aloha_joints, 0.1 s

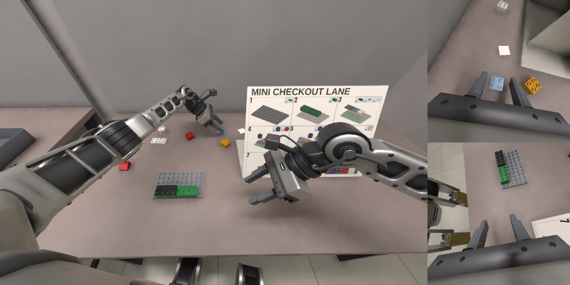R joints 58 49 -68 128 -90 68 -31, 307 -50 106, -12 58 -81, 98 21 0, 48. L joints 61 15 -48 40 -93 69 -69, 628 78 37, 17 -68 -72, -97 -24 0, 48. Torso joints 342. Base. Camera 119 15 456, 68 13 -72, 19 -98 0
[1.073, 0.255, -0.832, 0.707, -1.616, 1.201, -1.202, 0.44, 1.009, 0.863, -1.182, 2.230, -1.569, 1.193, -0.543, 0.44, 0.342, 0.000, 0.000, 0.000]

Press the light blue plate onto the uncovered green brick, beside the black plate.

[1.064, 0.235, -0.831, 0.654, -1.611, 1.183, -1.247, 0.44, 1.009, 0.863, -1.182, 2.230, -1.569, 1.193, -0.542, 0.44, 0.342, 0.000, 0.000, 0.000]
